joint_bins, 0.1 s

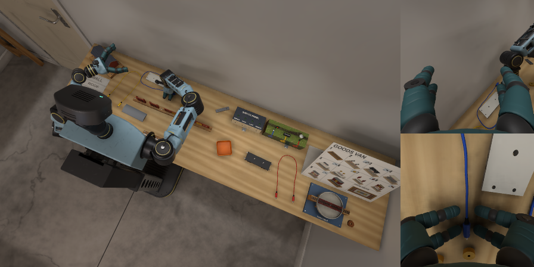R joints 80 8 -115 69 91 -60 58, 486 -14 -6, 0 4 -100, 100 7 0, 20, tips 19 -18 109, 19 18 109, -19 18 109, -19 -17 109. L joints -25 26 25 140 84 -44 30, 446 225 303, 80 -59 -7, -58 -74 -35, 112, tips 19 66 131, 19 -66 131, -19 -66 131, -19 66 131. Torso joints 790. Base. Camera -7 -428 1294, 23 9 -97, 39 -92 1

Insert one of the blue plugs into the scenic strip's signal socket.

128 128 128 128 128 128 128 26 128 128 128 128 128 128 128 128 128 128 128 128 128 128 128 128 128 128 128 255 128 128 128 128 128 128 128 128 128 128 128 128 128 128 128 128
